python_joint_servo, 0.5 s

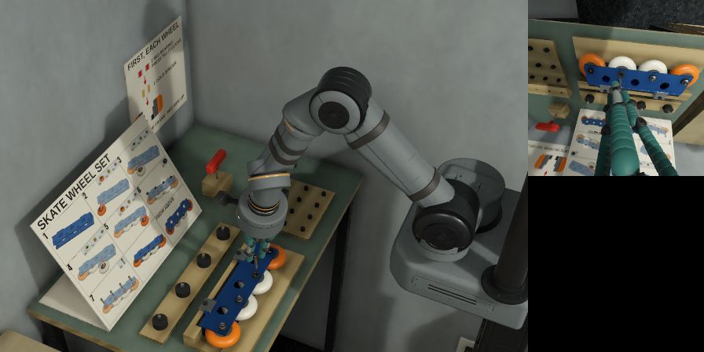R joints -85 79 40 117 -44 20 171, 457 144 119, 18 -17 -97, -71 66 -25, 18. Torso joints 899. Base. Camera -27 1135 1304, 32 -68 -66, -90 -43 1
arm.servo_j([-1.491, 1.378, 0.690, 2.049, -0.773, 0.350, 2.986])
arm.gripper.move(0.018)
torso.move(0.899)
base.move(0.000, 0.000, 0.000)

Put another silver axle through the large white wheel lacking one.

arm.servo_j([-1.608, 1.488, 0.758, 1.962, -0.772, 0.379, 2.998])
arm.gripper.move(0.009)
torso.move(0.900)
